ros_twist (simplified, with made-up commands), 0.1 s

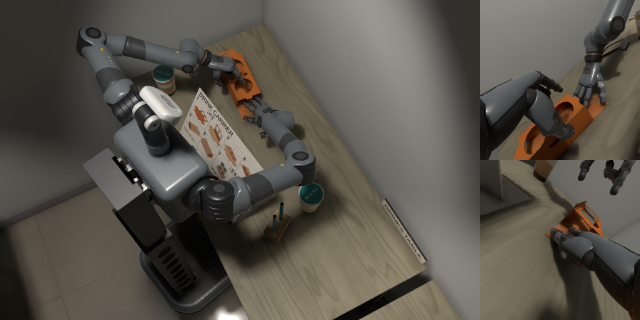R 515 100 -25, 0 11 -99, 12 99 11, 47, tips 69 88 85, 34 146 93, 6 158 95, -22 148 93. L 492 251 130, 10 -27 -96, -79 56 -24, 50, tips 17 -2 122, 28 -95 127, 6 -44 75, -13 -41 67. Base. Camera -149 -685 1792, 24 35 -90, 77 -64 -4

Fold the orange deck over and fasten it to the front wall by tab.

right_twist: {linear: {x: 0.016, y: -0.095, z: 0.008}, angular: {x: 0.00, y: 0.00, z: 0.00}}
right_gripper: {position: 0.048}
right_thumb: {thumb_x: 0.001, thumb_y: -0.003, thumb_z: 0.010}
right_index: {index_x: 0.000, index_y: 0.000, index_z: 0.000}
right_middle: {middle_x: 0.000, middle_y: 0.000, middle_z: 0.000}
right_ring: {ring_x: 0.000, ring_y: 0.000, ring_z: 0.000}
left_twist: {linear: {x: 0.141, y: 0.129, z: 0.087}, angular: {x: 0.15, y: -0.03, z: -0.19}}
left_gripper: {position: 0.036}
left_thumb: {thumb_x: 0.011, thumb_y: -0.050, thumb_z: -0.059}
left_index: {index_x: 0.000, index_y: 0.000, index_z: 0.000}
left_middle: {middle_x: 0.000, middle_y: 0.000, middle_z: 0.000}
left_ring: {ring_x: 0.000, ring_y: 0.000, ring_z: 0.000}
cmd_vel: {linear: {x: 0.000, y: 0.000}, angular: {z: 0.00}}
